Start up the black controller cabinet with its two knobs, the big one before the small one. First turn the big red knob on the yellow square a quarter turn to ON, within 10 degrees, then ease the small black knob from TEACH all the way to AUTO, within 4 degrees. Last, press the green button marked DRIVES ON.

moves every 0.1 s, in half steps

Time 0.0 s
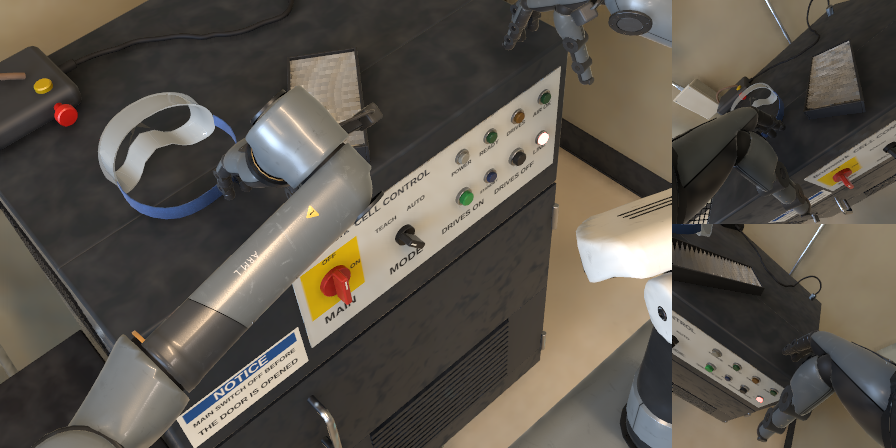C550 R545682467500600499437501577096t517487622i529606624m506607625r482607621e631682419 L459680413500600501563501423096t517513622i529394623m506393625r482393621e428656317

Lr500501500
L509496497503506505500t500495502i499506501m500506500r501506500
L525490494505516510500t500489502i499511501m500512500r501512500
L546486490509530518500i499511501m500512500r501512500
L565486488510542527500t500489500i499512500m500512500r501512500
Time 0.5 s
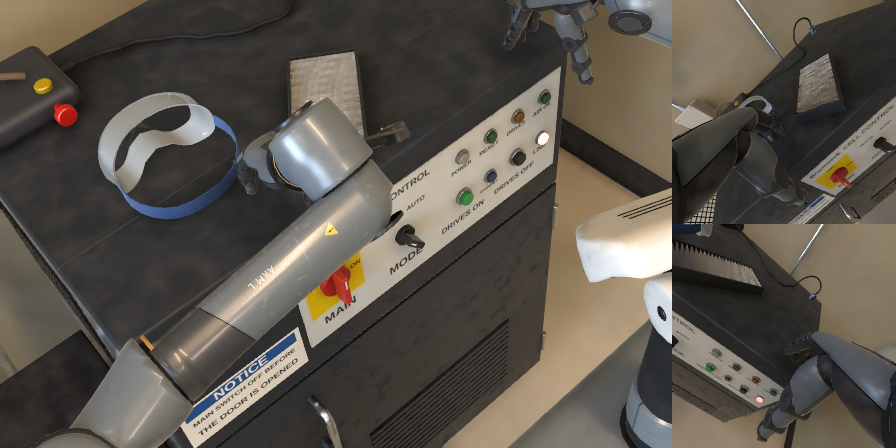C550 R545682467500600499437501577096t517487622i529606624m506607625r482607621e631682419 L466678412490599506550510414081t517502624i528405625m506405625r483405621e428655317

L579490491510552533500t500490500i499512500m500512500r501512500
L588496496509560535500t500490500i499511500m500512500r501512500
L589506504509564537500t500488500i499511500m500512500r501512500e505498516
L587516512509566535500t500489500i499512500m500512500r501512500e506504521
L579528522512566534500t500490500i499512500m500512500r501511500e501520522
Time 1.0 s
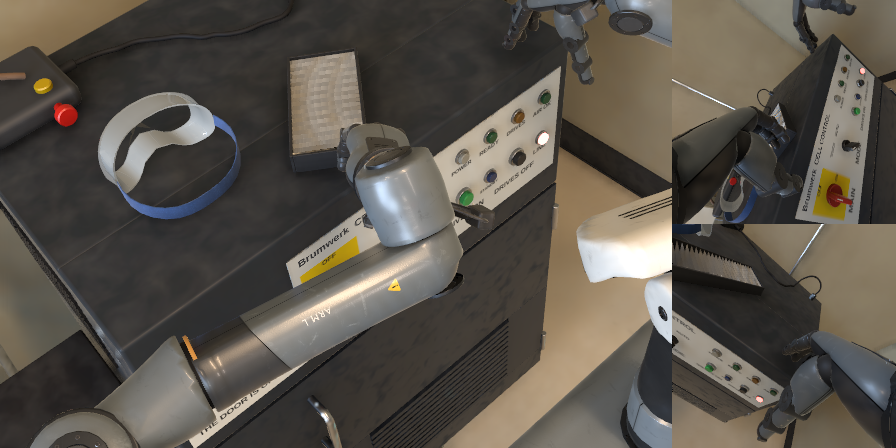C550 R545682467500600499437501577096t517487622i529606624m506607625r482607621e631682419 L488678413467590528489526404047t517487624i526423625m506423625r485423621e429654320

L570538532517566531500t500491500i500505500m500505500r500505500e498534518
L555544537526562530500t500492500i500504500m500505500r500504500e491548508
L540550532534558526500t500494499i500505499m500503499
L523554518536550525500t500499500i500502500m500502500
L509558505535538522500t500497499i500503499m500501499
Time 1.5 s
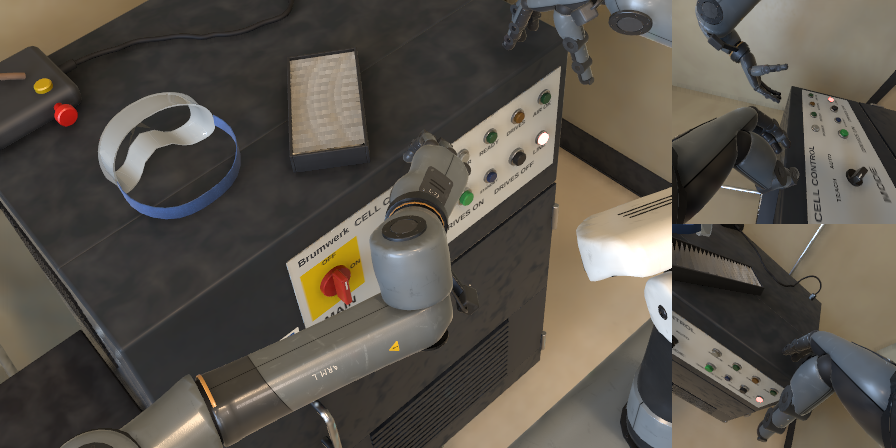C550 R545682467500600499437501577096t517487622i529606624m506607625r482607621e631682419 L500690422469567567436537433032t517478624i526431624m506429624r485429621e427668321

L497562491534530524500t501488498i500506499m500503500
L489566477531522527500t500499500i500499500m500500501
L480572466527514532500m500499501
L472576459526504536500e499568434
L463580454526494542500e501560433
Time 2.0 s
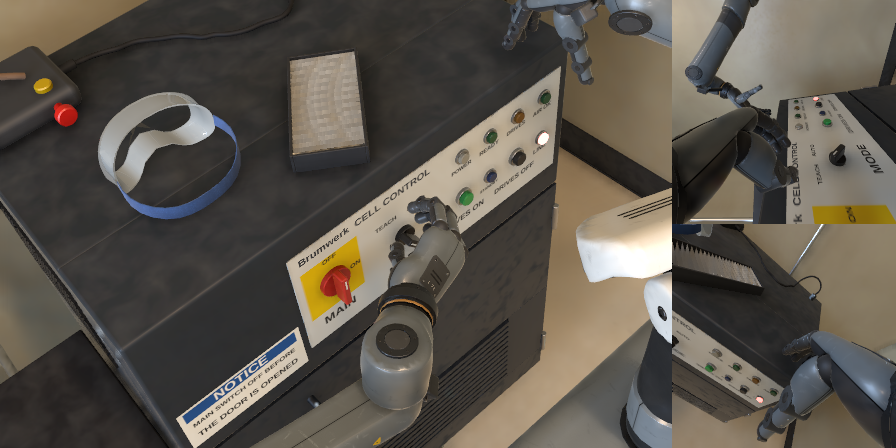C550 R545682467500600499437501577096t517487622i529606624m506607625r482607621e631682419 L495707414463537586418530452030t517476623i526430624m506429625r485429621e424690306

L449584451523486550500
L442578458521478551500
L442566466516474547500
L453550476510478539500
L467536485505484529500
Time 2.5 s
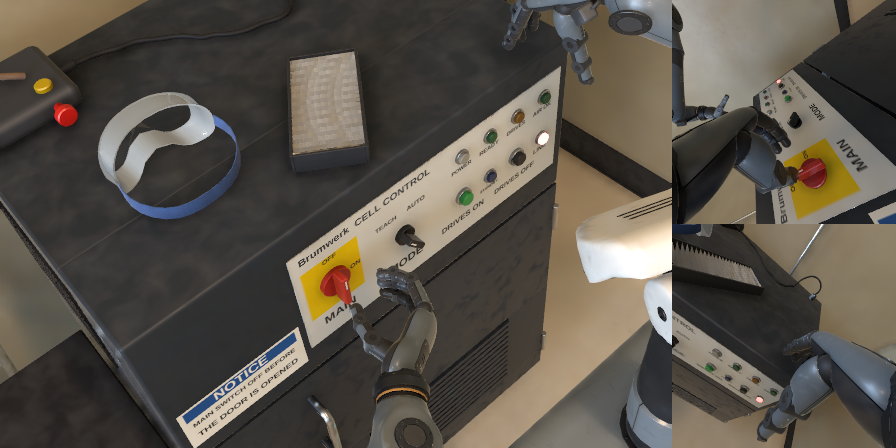C550 R545682467500600499437501577096t517487622i529606624m506607625r482607621e631682419 L481723405439503580421504439031t517477623i526430624m506429625r485429621e427700294

L482522492501490517500
L492510497
L498500499499498502500
Le498496506
hold
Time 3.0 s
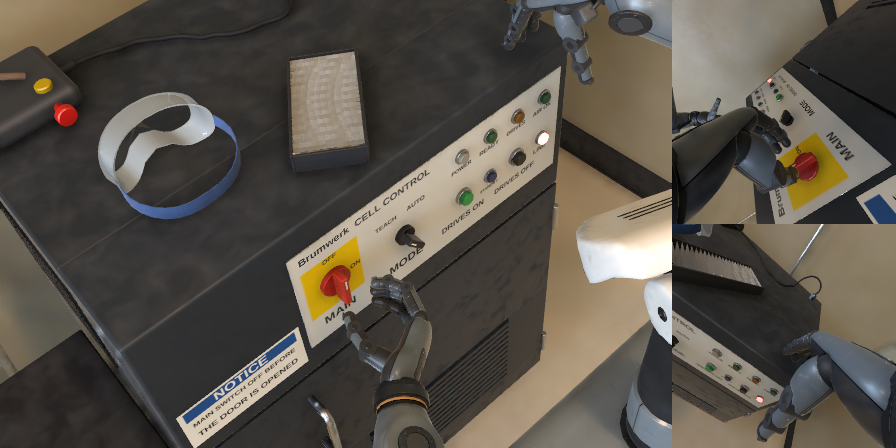C550 R545682467500600499437501577096t517487622i529606624m506607625r482607621e631682419 L479725404437500577423500437031t517477623i526430624m506429625r485429621e427702294

hold
L499502504m500501499r500501500
L489502520501500498500t500495500i500504500m500506499r500505500
L480502535m500505500
L475502538i500504500m500504500r500505500
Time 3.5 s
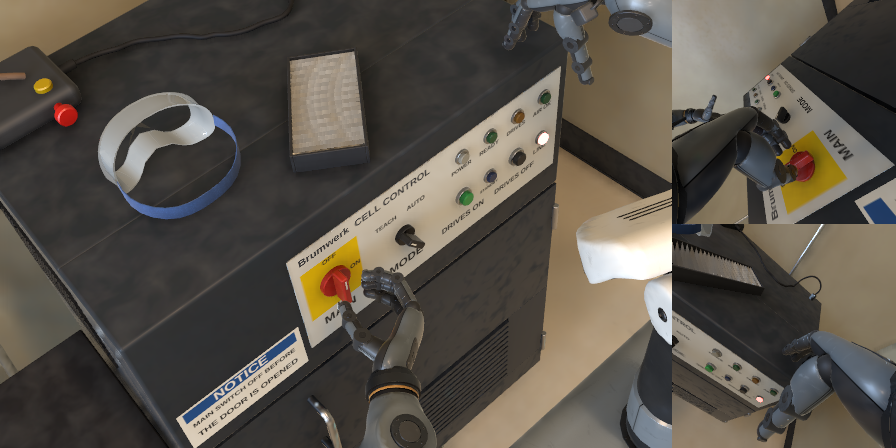C550 R545682467500600499437501577096t517487622i529606624m506607625r482607621e631682419 L476725409436500577423500436023t517473624i525433624m506434624r486433621e427701296

L477502530t500496500i500504500m500504500r500505500
L485500520t500497500i500504500m500505500r500505500
L490500511t500496500i500504500r500505500
L494500506t500496500i500504500m500505500r500505500
Lt500496500i500504500m500505500r500505500
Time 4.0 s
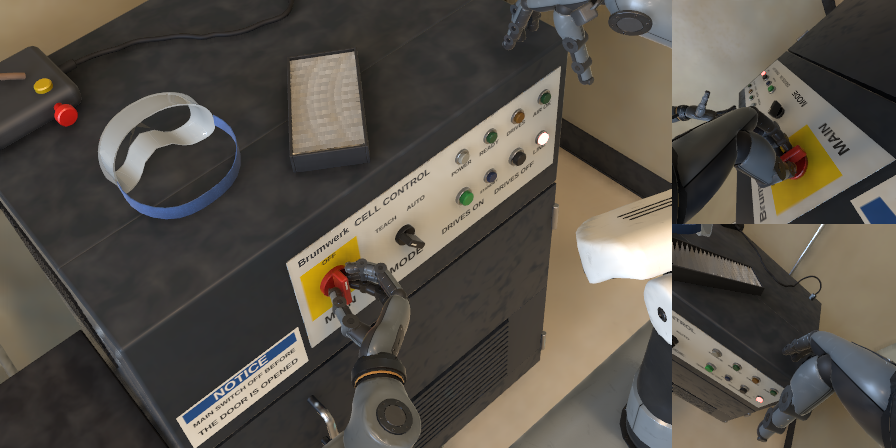C550 R545682467500600499437501577096t517487622i529606624m506607625r482607621e631682419 L473726413437500577423500437013t517469624i525438625m506440625r486440621e427701298

Lt500501500i500504500m500505500r500505500
L500500500499500502500i500505500m500505500r500506500e498492506
L500500500494500506500i500505500m500505500r500506500
L499500502487500515500i500505500m500500499
L500500500478500528500i500505500m500499500r500500499
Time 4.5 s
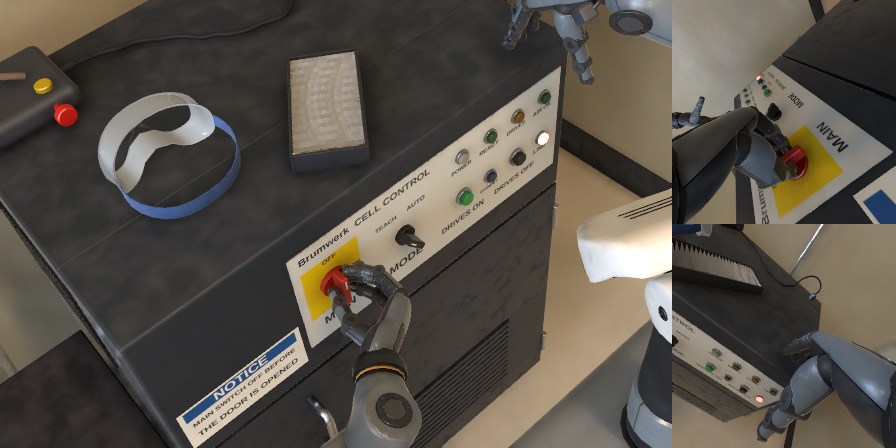C550 R545682467500600499437501577096t517487622i529606624m506607625r482607621e631682419 L473726414437500577423490437010t517470624i524444625m506445624r487448621e426698300

L498500499468500540500t500493499i500503499m500502499r500501499
L497500501458500551500t501482495i499509496m500506498r500503499e490442547
L497500501451500559500t502472489i499516492m500510496r500503499
L500502500445500564500t502471488i498519491r500503499
L500504500444500568500t500472488i498521490r500502499e515426594
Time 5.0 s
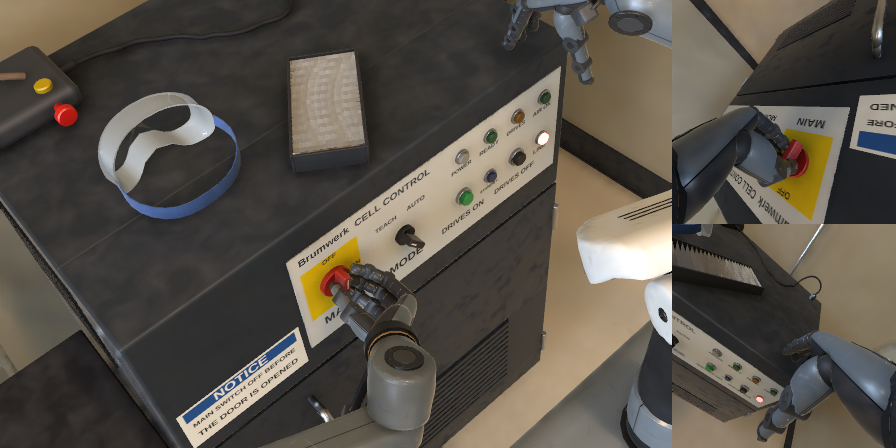C550 R545682467500600499437501577096t517487622i529606624m506607625r482607621e631682419 L473726414437500577445430454005t520467623i525441625m506449623r487450620e425684313

L500504500441500569500i498522490
L500502500442500567500i498520492m500506497
L500502500447500563500
L500500500454500554500
L500500500465498541500
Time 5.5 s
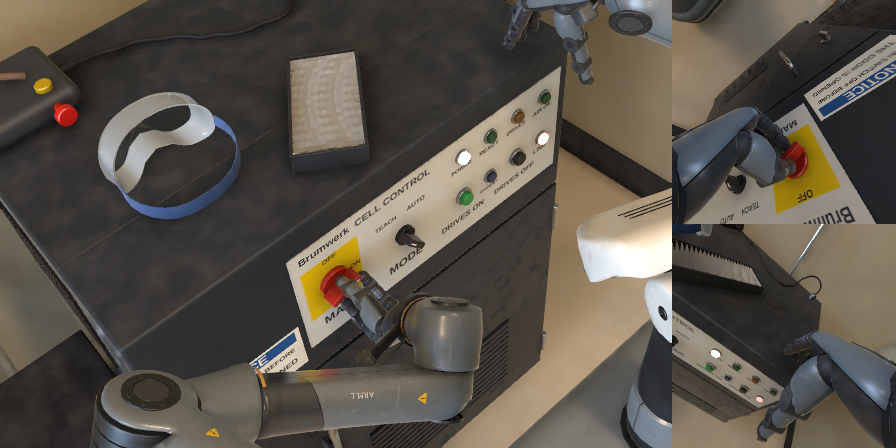C550 R545682467500600499437501577096t517487622i529606624m506607625r482607621e631682419 L473726413437500578495400497005t517467623i524443625m506447624r487451619e433669336

L500500500475498530500
L500498500489500515500
Lt503476491i499516493r500502499
Lt504474489i499516492m500510495r500505498
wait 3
Lt502486496i499509497m500505498r500502499
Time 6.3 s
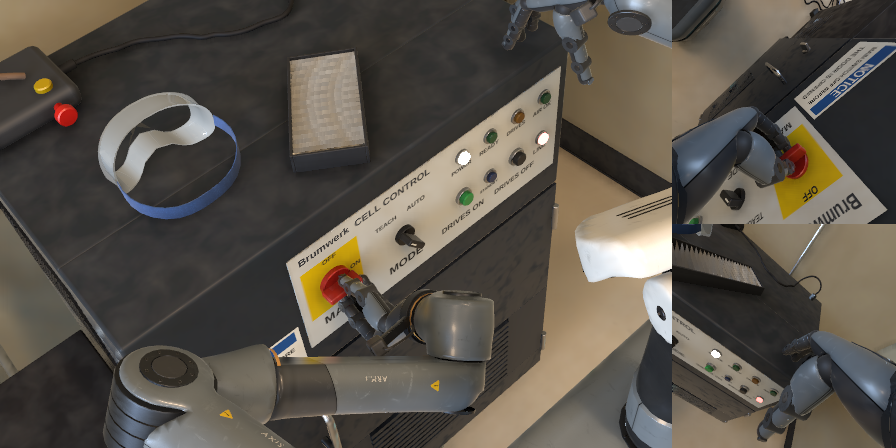C550 R545682467500600499437501577096t517487622i529606624m506607625r482607621e631682419 L473727413437500578505400505005t516467623i524444624m506446624r487448620e437667341

L502498501503498497500t500501500i500501500m500501500r500501500
L503498499506498494500i500499500m500499500r500499500
L504498495507500492500t500502500i500499500m500499500r500498500
L513498487507500492500i500498499m500498499r500498499
L523498480510500489500t500503499i500498499m500498499r500498499
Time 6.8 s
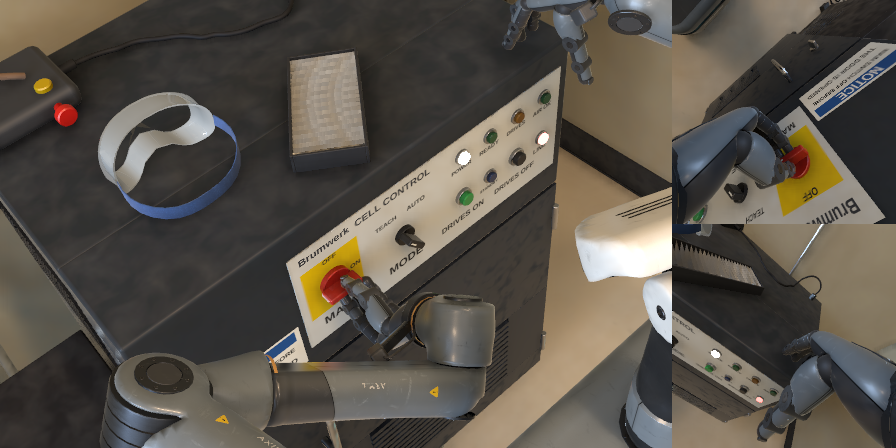C550 R545682467500600499437501577096t517487622i529606624m506607625r482607621e631682419 L475726412436500577499400499011t516469623i525441625m506442625r487445621e436668340

L534500482522500473500t500507500i501490499m500491499r499490500
L539502490533500458500t501509500i501487500m500490499r499485500
L540504501542500449500t501506501i501490501m500488501
L537504510546500444500m500494501r499492500e482548466
L533504515549500442500i500499500e483554463
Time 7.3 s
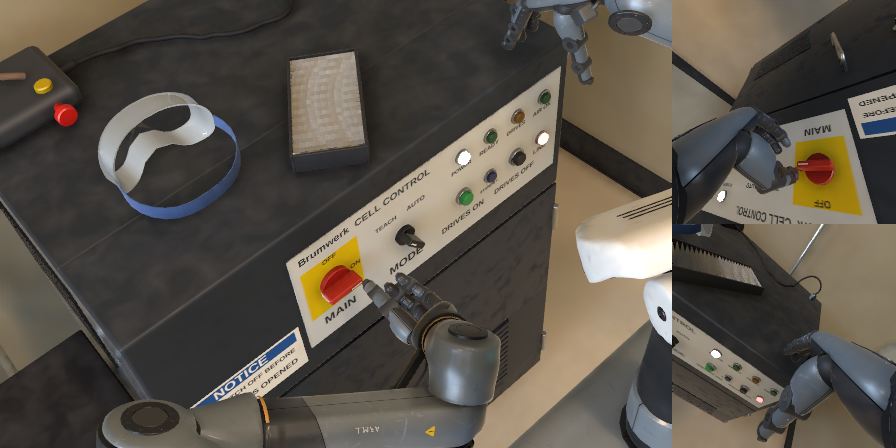C550 R545682467500600499437501577096t517487622i529606624m506607625r482607621e631682419 L485727411436500577458416466031t517477624i526429625m506430625r485430620e432678333

L529504520549500441500e486562460
L528504522549500441500e492570461
L528506522549500441500e499572466
L528506524549502441500
L528506524549502442500
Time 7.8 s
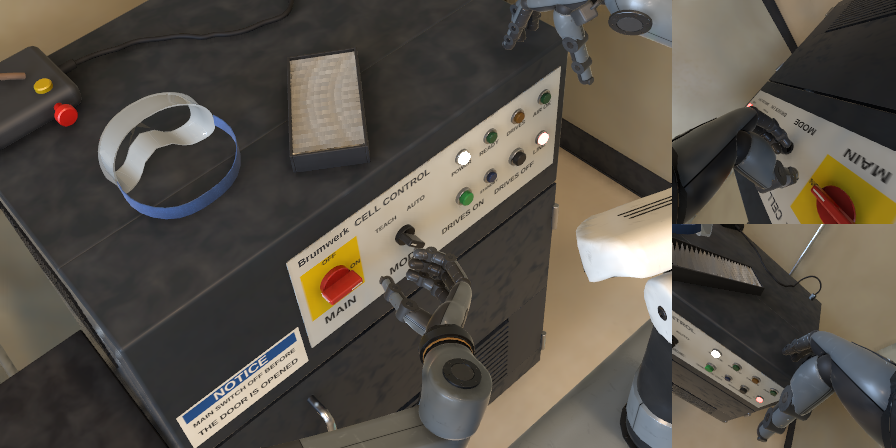C550 R545682467500600499437501577096t517487622i529606624m506607625r482607621e631682419 L492727418436501577426473439031t517477624i526429624m506430625r485430621e431696324

L528506522551500443500e524578485
L530506523551500441500e531572496
L530506525549500441500e539568504
L528504524549500442500e544562513
L525504521544500451500e545552517
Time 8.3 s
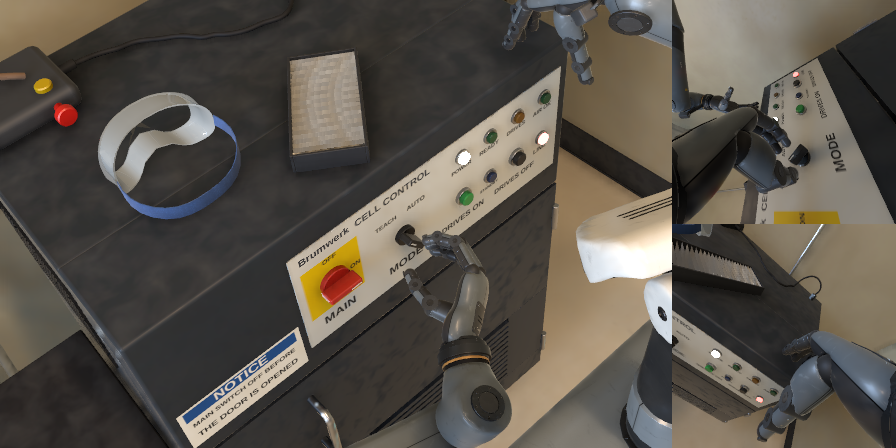C550 R545682467500600499437501577096t517487622i529606624m506607625r482607621e631682419 L500728424436501577430542442031t517477624i526429624m506430625r485430621e440716324

L521504518535500459500e540540518
L515502511525500470500
L510502508517500480500
L505502504509500491500
hold
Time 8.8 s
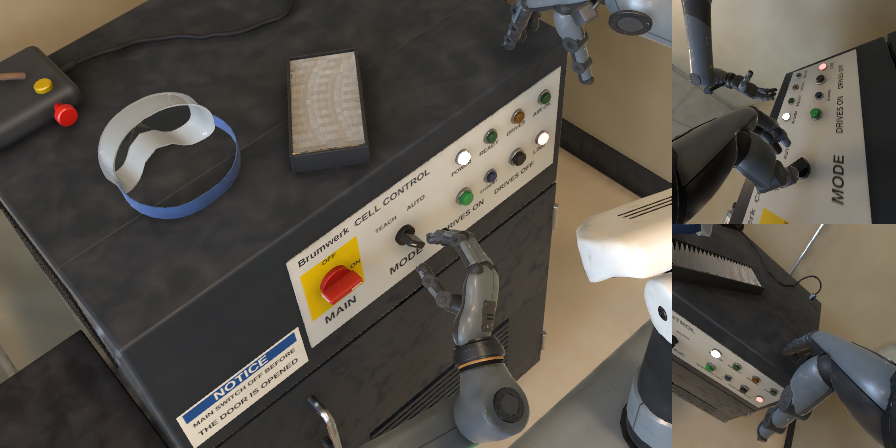C550 R545682467500600499437501577096t517487622i529606624m506607625r482607621e631682419 L503729426436500577441565451031t517477624i526429624m506430625r485430621e448723327

hold
L494498511t500496500i500502500m500503500r500502500
L486498523498502499500t500494500i500504500m500505500r500504500
L480498529m500505500
L478500527t500495500i500504500m500505500r500504500
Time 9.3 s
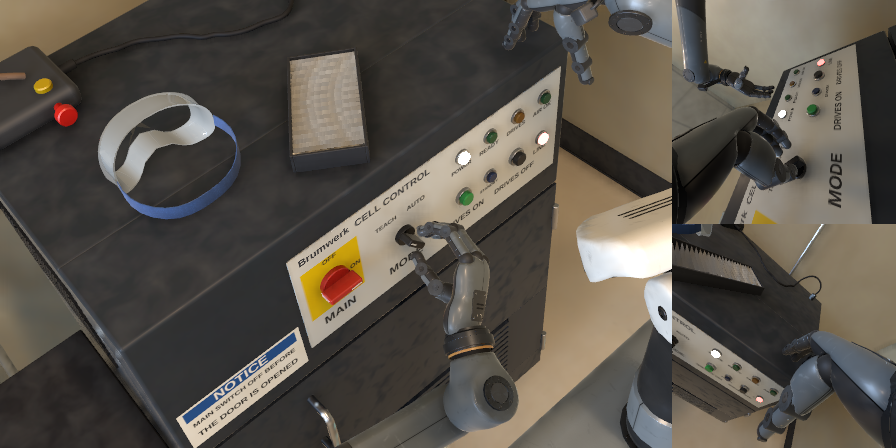C550 R545682467500600499437501577096t517487622i529606624m506607625r482607621e631682419 L500729431437501578441564451022t517472624i525433624m506434625r486433621e447721328

L483500520t500496500i500504500m500505500r500504500
L489500513t500501500i500504500m500505500r500504500
Lt500501500i500504500m500505500r500504500
L499498504i500504500m500505500r500504500
Li500504500m500506500r500504500
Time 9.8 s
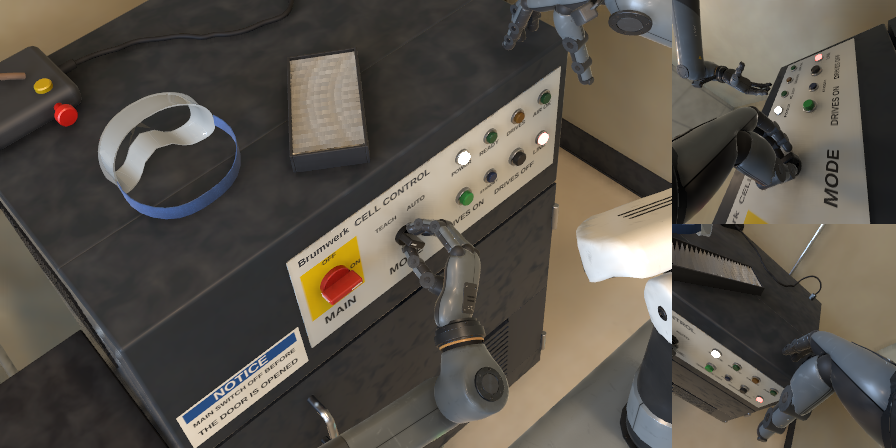C550 R545682467500600499437501577096t517487622i529606624m506607625r482607621e631682419 L498729433437501578441564451016t517472624i525439625m506442625r486439621e447720329

Li500505500m500506500r500504500
L500500500496500505500i500505500m500506500r500504500
L500500500492500512500i500505500r500504500
L499500497484500522500i500505500m500501500r500504500e483480501
L499500497475500530500i500505500r500504500
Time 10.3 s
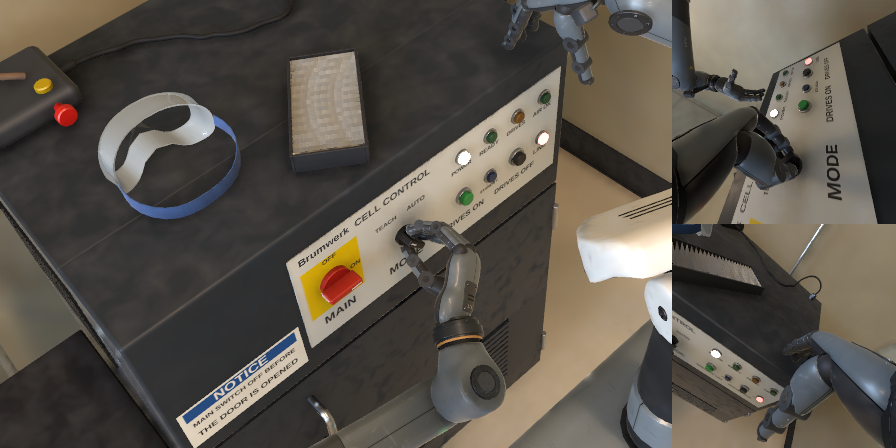C550 R545682467500600499437501577096t517487622i529606624m506607625r482607621e631682419 L498729433437500578434552446010t517472624i524445625m506447625r487445621e445718329

L500502500465500541500t501492498i500503498m500503498r501508500
L498502499461502548500t502480494i499509496m500506497e475460504
L498502499457502553500t503471489i499515492m500509495
L500500500454500554500t502470488i499518491m500508496
L501500498454500554500t501474491i499517493e488444530
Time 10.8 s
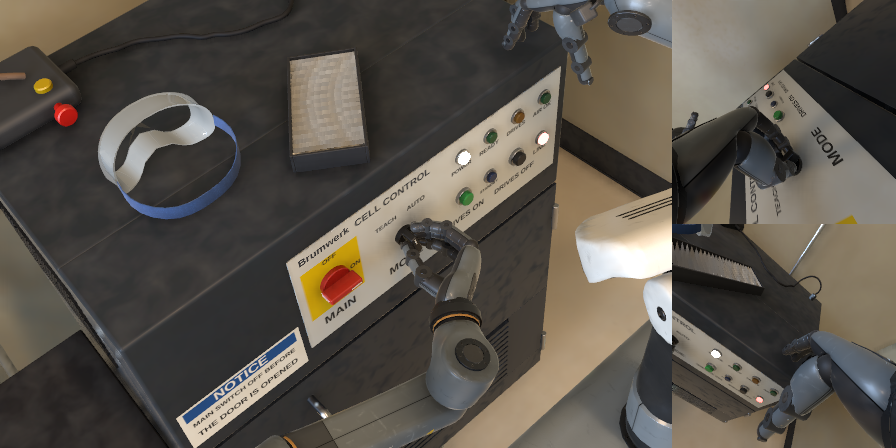C550 R545682467500600499437501577096t517487622i529606624m506607625r482607621e631682419 L498729433437501577423494437005t517469623i524445624m506449624r487452621e439708331

L501498498456502555500t501479493i499513495m500507497
L501496498458502551500t502476491i499515494m500508496
L500496500461500548500t503473490i499517493m500509496
L502494501467500542500t503472489i499518492m500510495e513444544
L502494501472500535500
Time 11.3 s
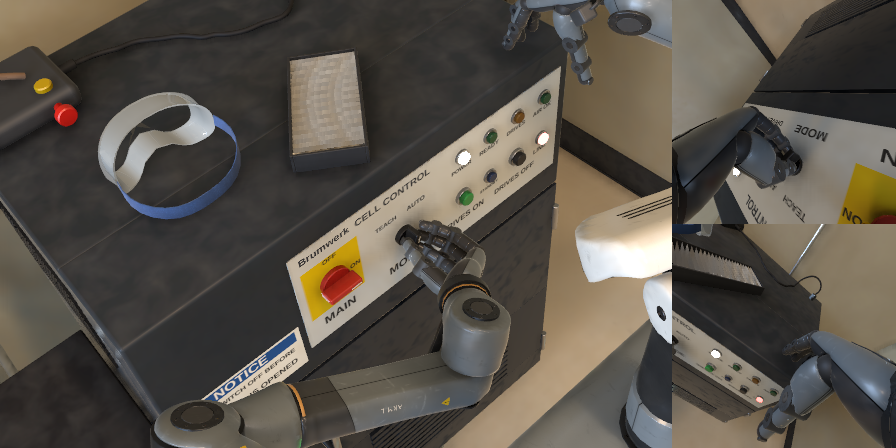C550 R545682467500600499437501577096t517487622i529606624m506607625r482607621e631682419 L497730433437501578437442449005t517468623i524444625m506448625r487452621e439693341

L502494501478500528500
L502494501485500520500
L502494501492500510500
hold
L503492503i499516492m500512493
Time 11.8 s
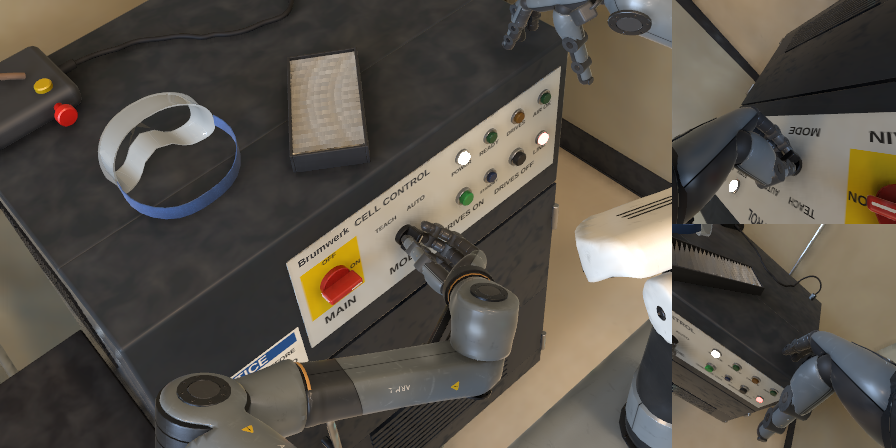C550 R545682467500600499437501577096t517487622i529606624m506607625r482607621e631682419 L497730433437501578445429457005t516468623i524445624m506448625r487452621e441687345

hold
Lt503479493i499512495m500509495
L501494503505498497500t501493498i500504499m500503499
L500494500506498496500t500501500i500499500m500500501r500499500
L503494499507500492500t500501500i500499500m500499500r500498500
L503496497509500491500t500502500i500498500m500499500r500497500
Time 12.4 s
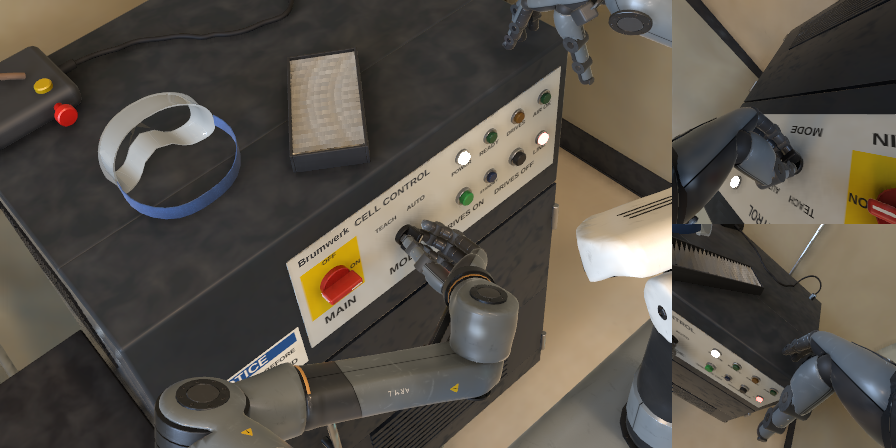C550 R545682467500600499437501577096t517487622i529606624m506607625r482607621e631682419 L498729433437501578442433454009t516470623i524443625m506445626r487451621e441688344

L508498490t500502500i500498500m500499499r500497500
L516500482506500496500t500505500i501493500m500494499r499493500
L531498483506500500500t500509500i501489500m500486499r499485500
L544498489507500504500i501488500m500487498r498480501
L550498508510500508500t500504500m500490499r499486500
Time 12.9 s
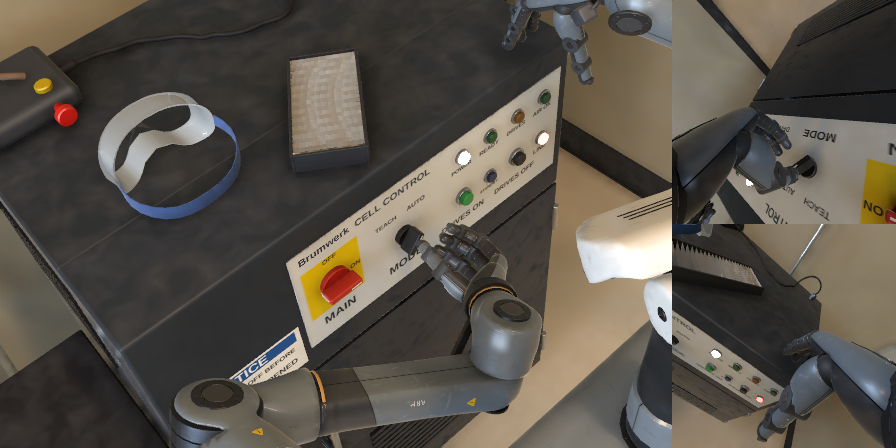C550 R545682467500600499437501577096t517487622i529606624m506607625r482607621e631682419 L505729430437496578442436450030t516478623i525431625m506432624r486434621e443692346

L552498526514502509500t501500500m500496500r499492500
L552498539513502511500i500499500e551508542
L549498544513502511500e554502541
L541496541514502509500e548504533
L534496537512504508500e542502527
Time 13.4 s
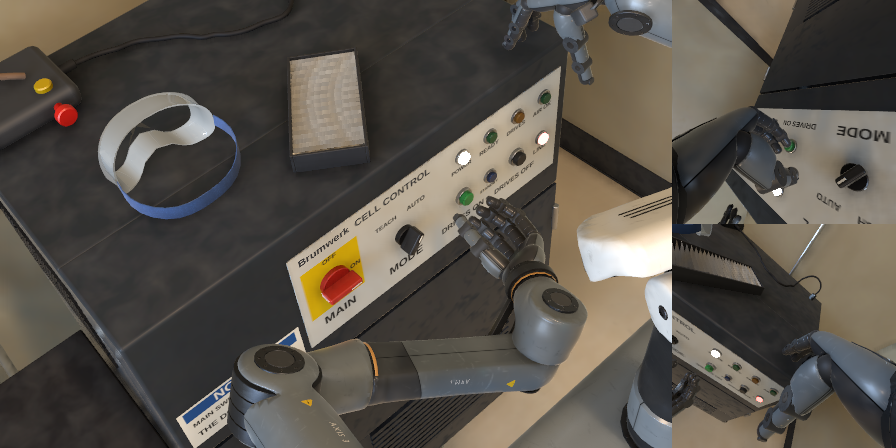C550 R545682467500600499437501577096t517487622i529606624m506607625r482607621e631682419 L518727440439480577447438442032t517477623i526429625m506429625r485429621e457694357

L523498533508504507500
L512498527507502504500
L498500525
L487500521
L483500520
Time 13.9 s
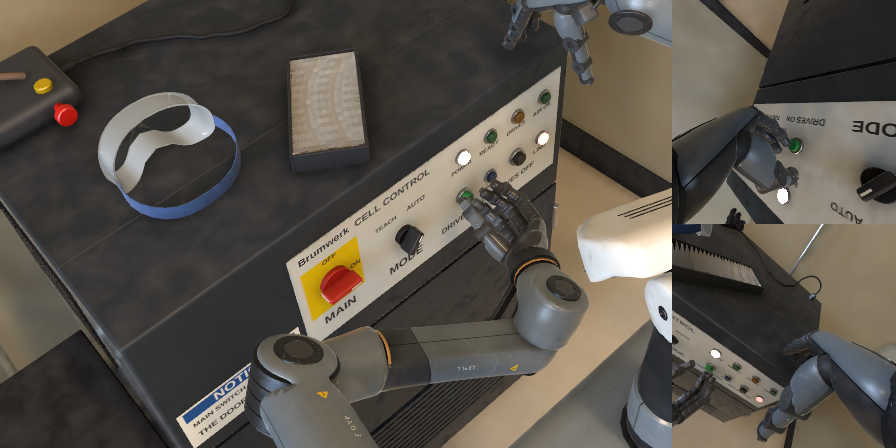C550 R545682467500600499437501577096t517487622i529606624m506607625r482607621e631682419 L519727447441476577448439440032t517477623i526429625m506429625r485429621e462694360

L484500516
L487498513
L487498513
hold
Li500497501
hold
R497500501
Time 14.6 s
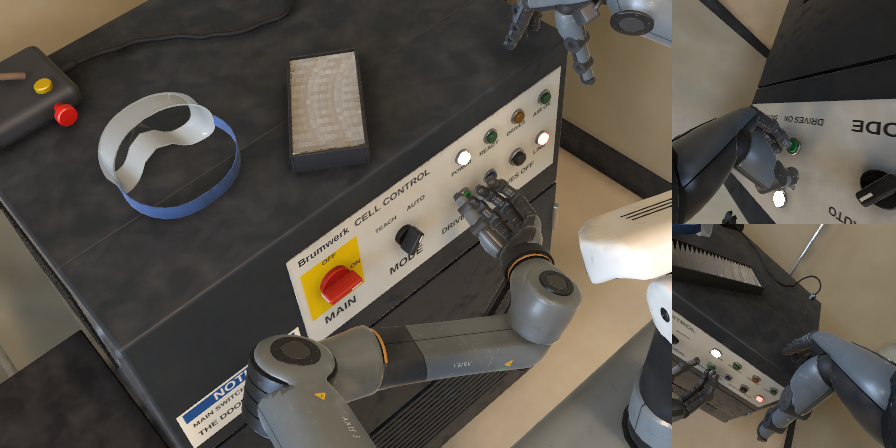C550 R545682467500600499437501577096t517487622i529606624m506607625r482607621e631682419 L518727449441477578447438442031t517477623i525431624m506429625r485429621e461694359

L492498506t500503500i501493501m500497500r500497500
L503498492t500508500i501486501m500492500r499491500
L517498474t500512500i502479500m500488500r499488500
L537500451i502479500m500490500r499490500
L553498436i501491499e523512508
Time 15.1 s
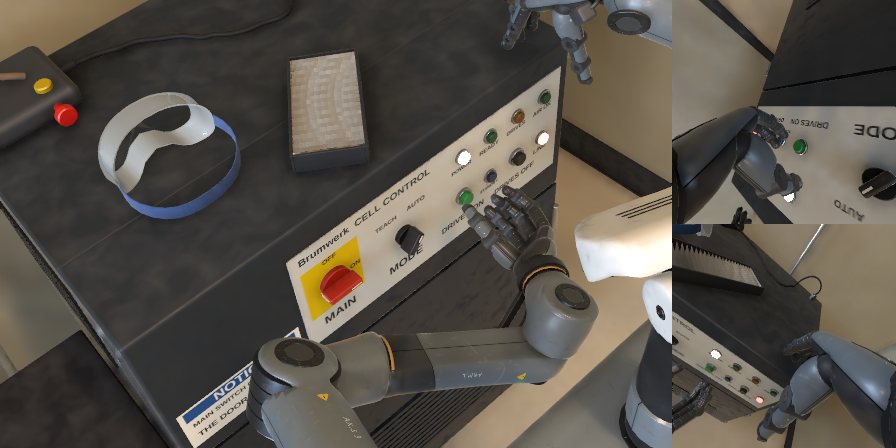C550 R545682467500600499437501577096t517487622i529606624m506607625r482607621e631682419 L523727441441476577448439441058t517488623i527411625m506418625r484417621e462696359

R501500498 L553498436i500502500e525512508
L545498448i499506500e525512508
L532500462t500501500
L520500473i500503500
L511500485
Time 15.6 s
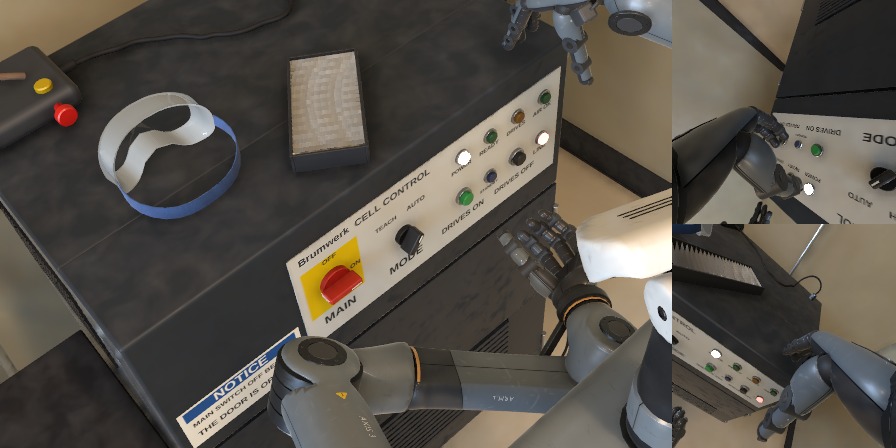C550 R545682467500600499437501577096t517487622i529606624m506607625r482607621e631682419 L532727430441476577448439441058t517490623i527416624m506416625r484416621e467699361

hold
hold
hold
R500498500
hold
hold
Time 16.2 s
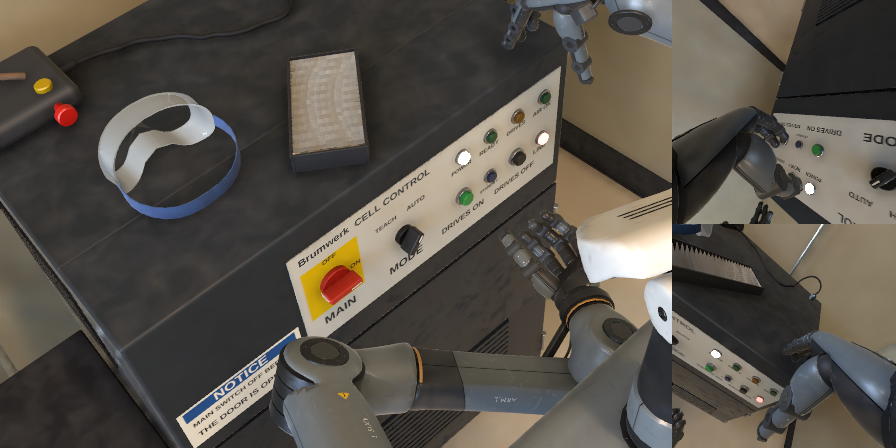C550 R545682467500600499437501577096t517487622i529606624m506607625r482607621e631682419 L533727430441476577448439441057t517490623i527416624m506416625r484416621e468699361

hold
hold
hold
hold
hold
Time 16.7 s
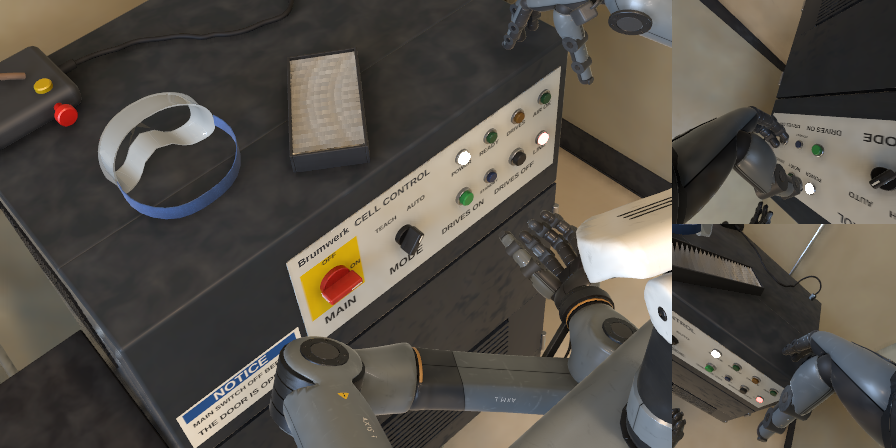C550 R545682467500600499437501577096t517487622i529606624m506607625r482607621e631682419 L533727430441476577448439441057t517490623i527416624m506416625r484416621e468699361

hold
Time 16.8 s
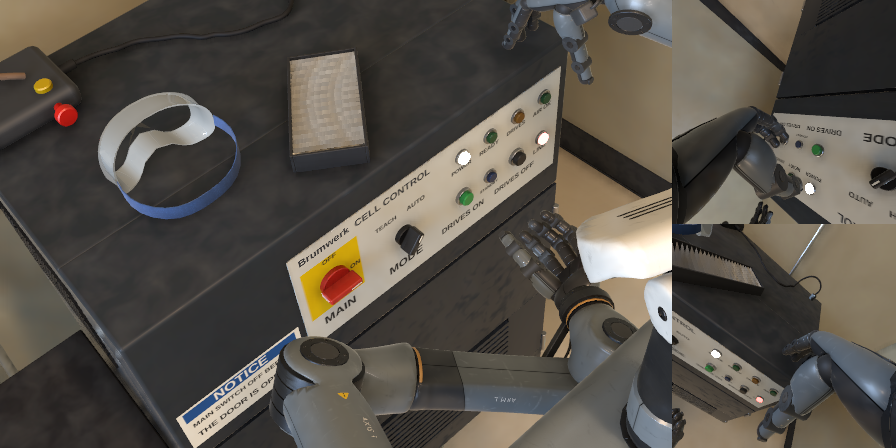C550 R545682467500600499437501577096t517487622i529606624m506607625r482607621e631682419 L533727430441476577448439441057t517490623i527416624m506416625r484416621e468699361

hold
hold
hold
hold
hold
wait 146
done
